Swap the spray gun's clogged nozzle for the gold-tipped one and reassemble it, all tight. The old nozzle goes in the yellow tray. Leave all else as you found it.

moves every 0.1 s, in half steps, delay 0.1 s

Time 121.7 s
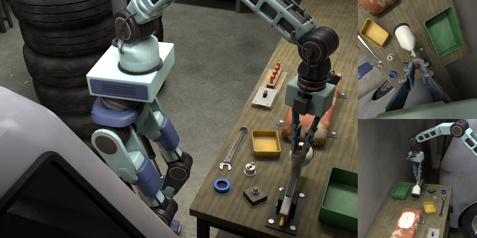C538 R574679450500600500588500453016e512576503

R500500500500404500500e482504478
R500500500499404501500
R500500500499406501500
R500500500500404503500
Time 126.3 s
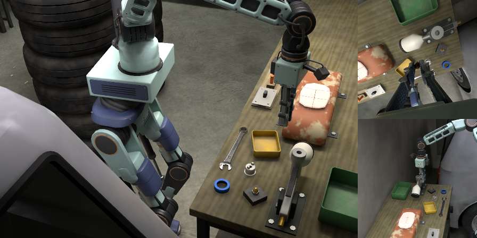C538 R568677480500600499449499414016e485576488

R485550592503498500500
R485566577
R489580561
R492592546500498500500
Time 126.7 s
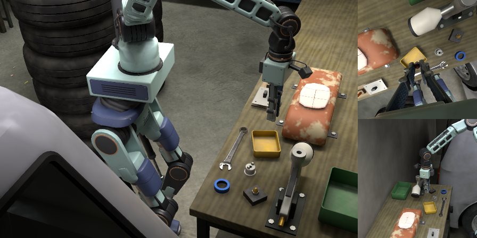C538 R565690498500600500449500414016e489576490

R495594530500498500500
R498574516
R500548506501498499500
R499522501
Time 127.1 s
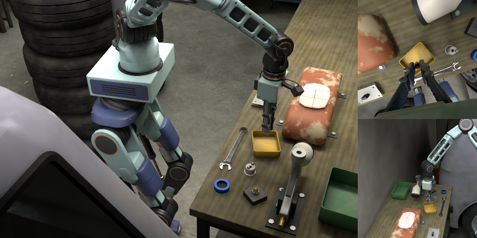C538 R564707502500600500451500413016e497582487

R499506499
hold
hold
R501512499e506512492
R504528499
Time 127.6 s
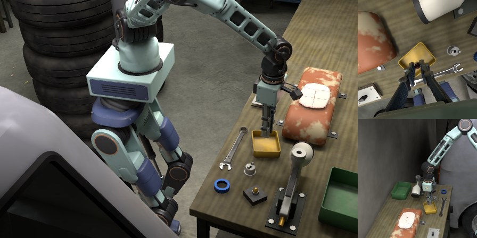C538 R564708502500600500451500413016e497583486

R503540500
R500544500
R500536500
R501522499
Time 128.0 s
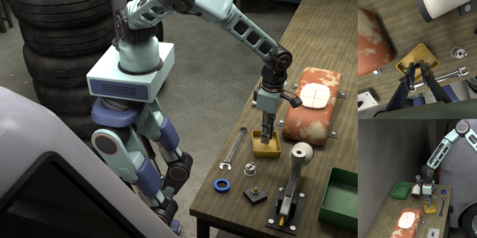C538 R564716502500600500451500413016e501588484

R500510500
hold
hold
R500504500499500501513
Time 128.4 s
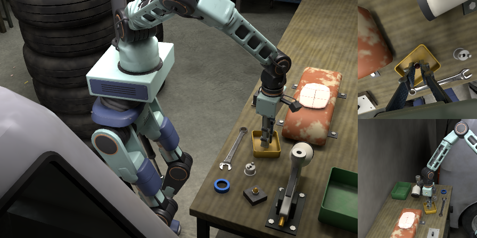C538 R565718502501600500451500413016e502588484

hold
hold
hold
hold
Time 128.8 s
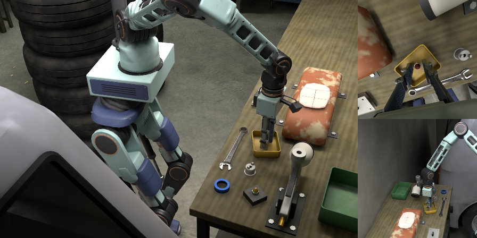C538 R565718502500600500451500413029e502589485

hold
R497482500
R497464497500502500500
R493448481500514500500
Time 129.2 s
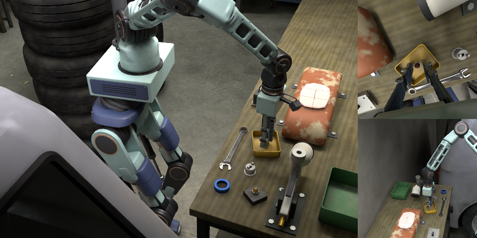C538 R564715501500600499450499413029e500586485

R487444460501528499500
R478462430503534500500
R471482409501534501500e452500479
R468496397500534500500e455510476
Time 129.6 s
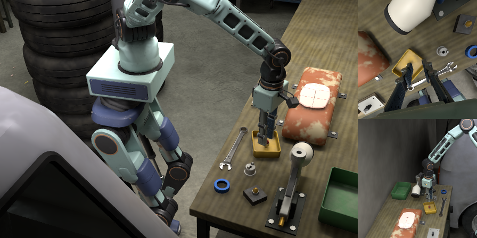C538 R560706488500600500432500427029e490582484

R467500399500532500500
R467500399500532500500
R467502399499534501500
R467504402499534501500
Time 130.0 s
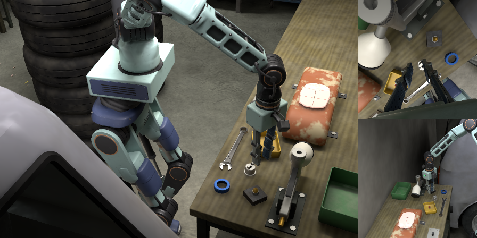C538 R553706465500600501416500446029e483585480

R471508406499534499500
R476512429499534499500
R485514456499530501500
R496508482499518501500
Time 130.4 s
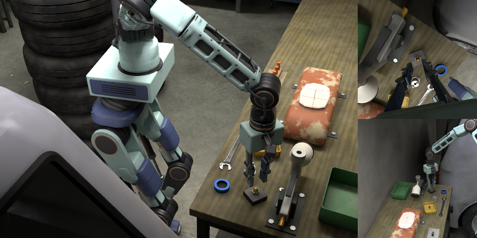C538 R548708450500600501405500469029e481589477

hold
hold
hold
hold
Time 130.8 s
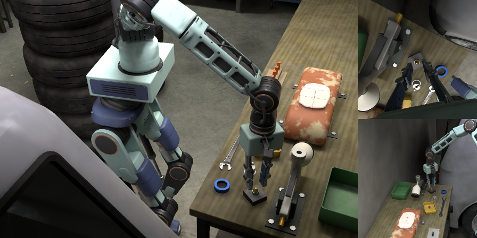C538 R548709449500600500404500472029e481589477

hold
R501510501500498500500
R503520503
R503528503
R501530501e503518489
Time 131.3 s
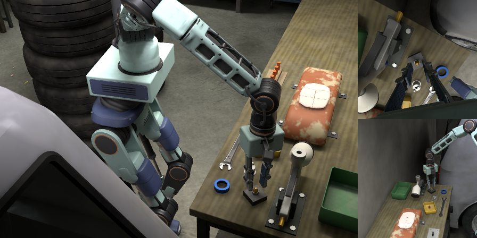C538 R549712450500600500404500471029e482590476

R500526500
R500518500
R500510500
hold
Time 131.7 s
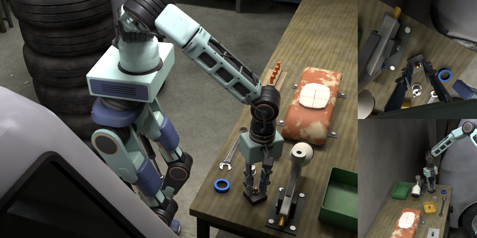C538 R549717450500600500404500471029e483593474

hold
R500498500500500500471
hold
hold
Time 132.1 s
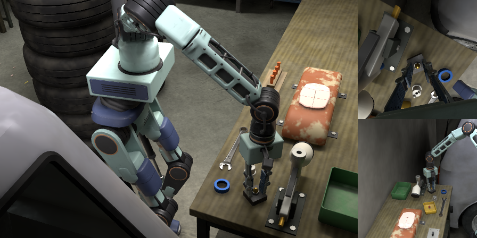C538 R549717450500600500404500471021e483593474

hold
hold
hold
hold
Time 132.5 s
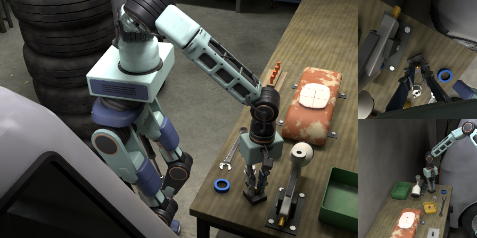C538 R549717450500600500404500471016e483593474

hold
R501488501
R501474501
R500452500
R501434499500496500500
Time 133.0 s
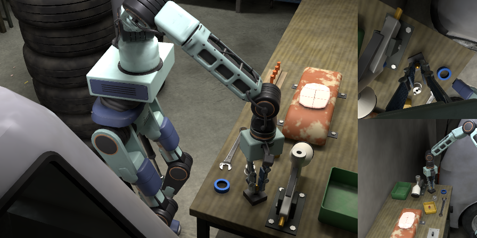C538 R549711450500600500404500471016e482590476

R506414500500484500500
R511402500500472500500
R521400502500466500500
R533402499501464501500e498484513
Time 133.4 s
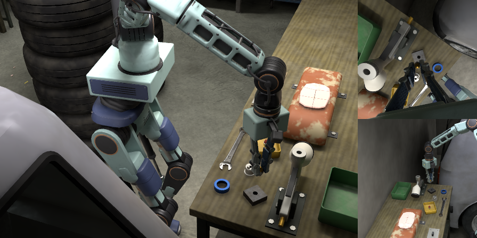C538 R551691450501600499411500454016e478582481

R550412500501466501500e517498506
R566428500500466500500e537510501
R581452500500464500500e555524494
R583476501500464500500e564536492
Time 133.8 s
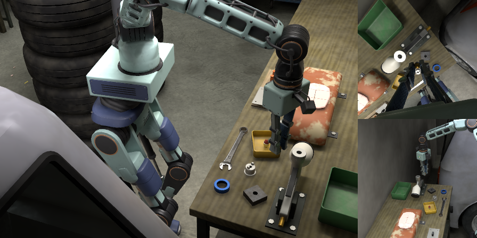C538 R565675450500600500426500432016e485584481

R564498500500466500500
R535510499497468500500
R513508499499480499500
hold
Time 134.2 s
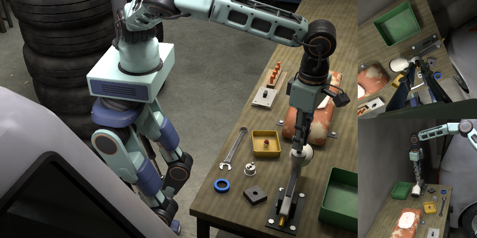C538 R574676450500600500443500418016e493589480

R500500500
R500500500500500500500
hold
R500506500
R500510500
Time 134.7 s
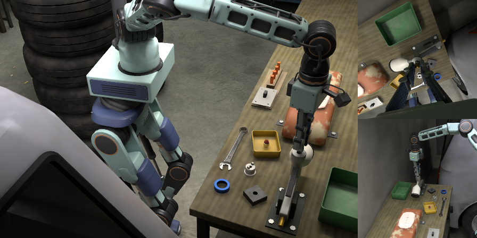C538 R574676450500600500443500418016e492589480

R500512500
R500510500
R500510500
R500510500
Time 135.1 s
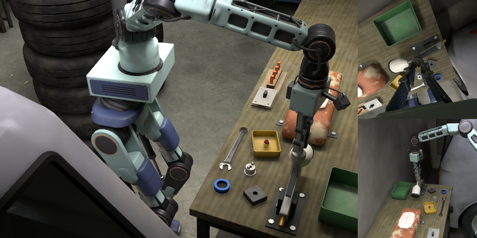C538 R574678450500600500443500418016e492590479

R500506500
hold
hold
R500504500499528501500
